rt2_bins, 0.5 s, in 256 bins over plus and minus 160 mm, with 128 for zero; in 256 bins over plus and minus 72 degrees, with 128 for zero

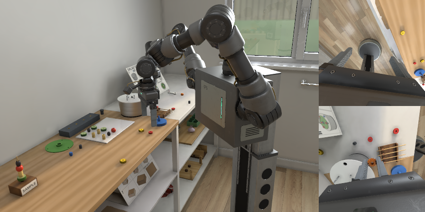R 159 -767 170, -1 0 -100, -70 72 1, 26. L 454 55 301, 0 0 -100, 0 -100 0, 110. Base. Camera 769 1078 743, -31 -88 -34, -94 35 -4

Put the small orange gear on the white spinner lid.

0 217 119 138 128 128 127 255 128 128 128 128 128 128 0 128 128 128
